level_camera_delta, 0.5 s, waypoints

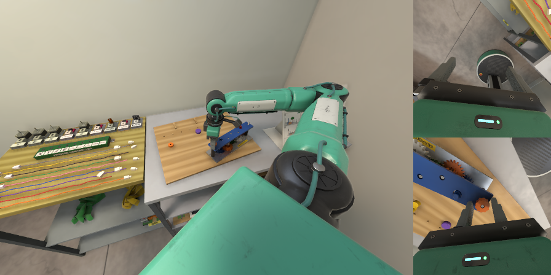R 34 463 440, 0 100 0, -20 0 -98, 39. L -553 312 39, 0 100 0, 70 0 72, 110. Base. Head -46 44. Camera 579, 0 70 72, 100 0 0

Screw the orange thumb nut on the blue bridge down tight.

R500500500500507500461 L500500500500500500500 B500500500
